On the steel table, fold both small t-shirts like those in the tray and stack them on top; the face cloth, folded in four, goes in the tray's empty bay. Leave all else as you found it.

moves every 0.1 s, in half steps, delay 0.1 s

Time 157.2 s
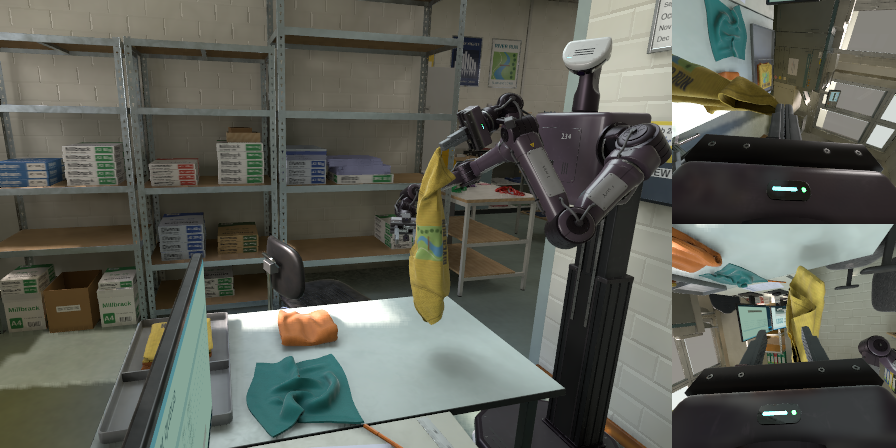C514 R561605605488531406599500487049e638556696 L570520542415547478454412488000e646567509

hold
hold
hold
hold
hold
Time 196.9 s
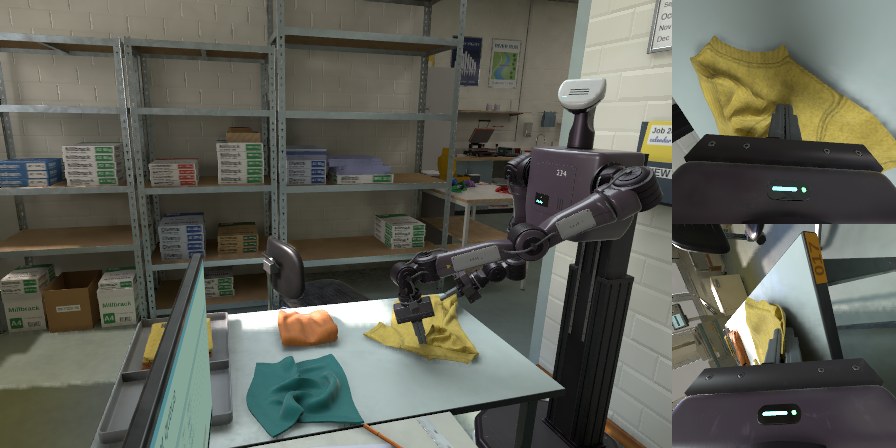C514 R599665617420559509559581493004e693609673 L566665541530595496405531510000e635584539

hold
hold
L503496497
hold
hold
Le502502493
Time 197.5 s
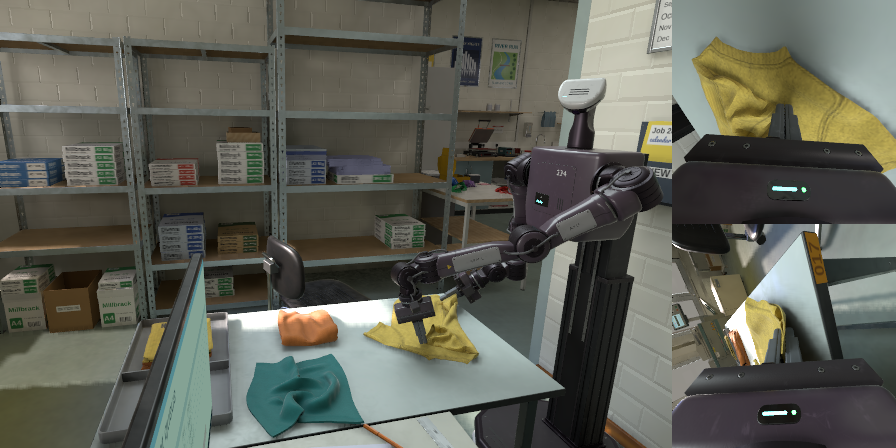C514 R599665617420559509559581493004e693609673 L567664541530595496405531510000e636585539

hold
Le503506490
hold
Le501504491
L504496501
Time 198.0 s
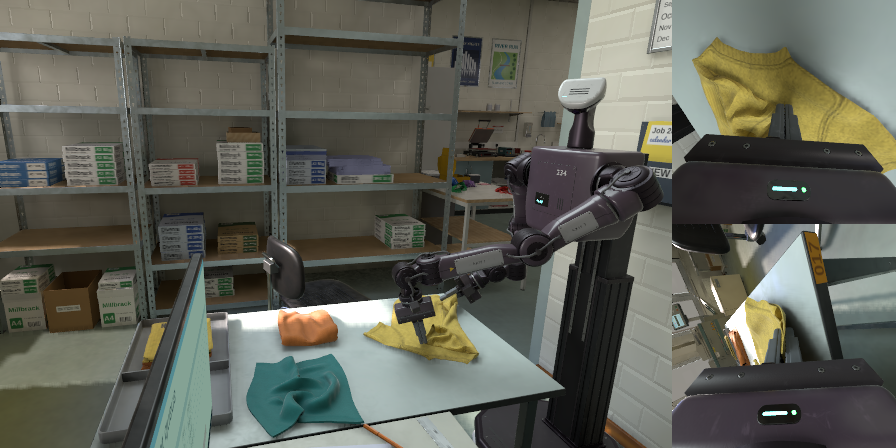C514 R599665617420559509559581493004e693609673 L567665541531595496405531510000e637587537

L506494498501500502500
L504490501501500504500
L507486502502500506500
L508484504501502508500
L511482502502502510500
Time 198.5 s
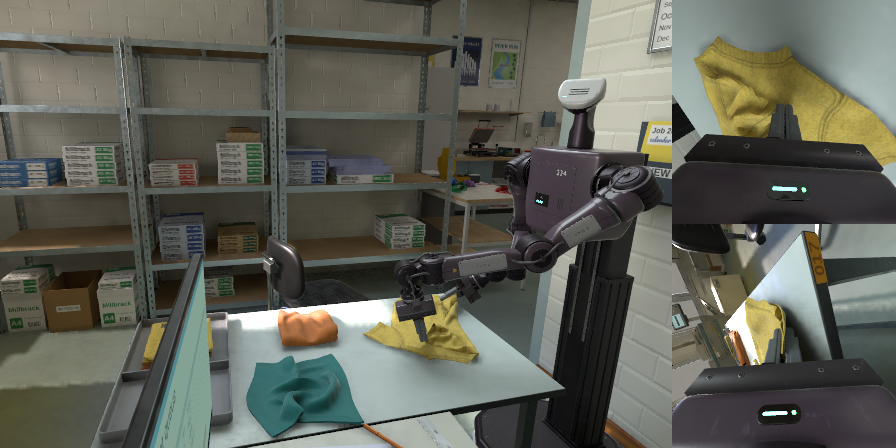C514 R599665617420559509559581493004e693609673 L568662541527596497404527510000e643595536

L513478502502500510500
L516474503502500512500
L521472505501502515500
L525470504501502515500
L529468504501500515500
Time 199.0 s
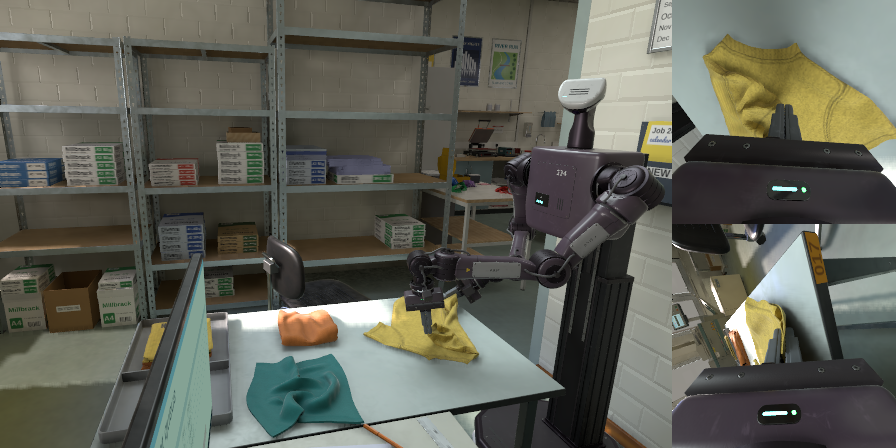C514 R599665617420559509559581493004e693609673 L571656542516599498402516512000e652604535

L533466503502500516500
L537466502502500516500
L544464503502502516500
L552462502502502518500
L558460502502500518500
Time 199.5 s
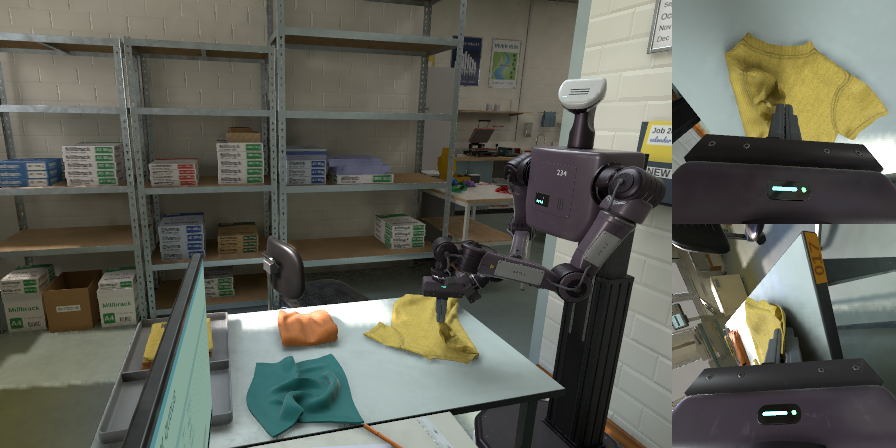C514 R599665617420559509559581493004e693609673 L580647543500600499401500513000e668613534

L562464501502500518500
L562470501502500518500
L560478502502500518500
L557488499504500516500
L552496498502498512500
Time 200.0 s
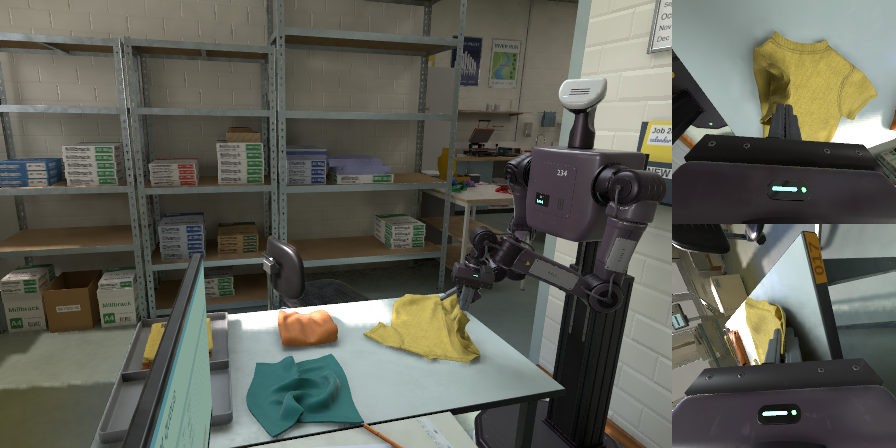C514 R599665617420559509559581493004e692609673 L598638543480598502403480512000e694620532

L550498497500498513500
L549500495500498513500
L549500493502498510500
L547500494502498510500
L543500495502498510500
